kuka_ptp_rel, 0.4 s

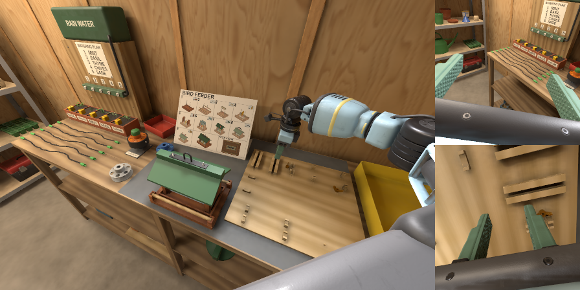R joints 96 53 -96 71 -87 79 -32, 539 -419 136, 5 6 -100, 77 -64 0, 44. L joints 2 40 74 139 -113 79 -7, 285 556 436, 98 19 -9, 17 -97 -16, 110. Torso joints 515. Base. Head -16 38. Camera 98 -24 592, 76 -22 -62, -28 -96 0

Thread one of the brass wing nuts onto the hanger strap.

R: PTP_REL {A1 -4.43, A2 -3.68, A3 -0.02, A4 -17.49, A5 0.69, A6 -0.85, A7 -13.74}
L: PTP_REL {A1 0.00, A2 -0.02, A3 0.07, A4 0.00, A5 0.05, A6 0.02, A7 -0.03}
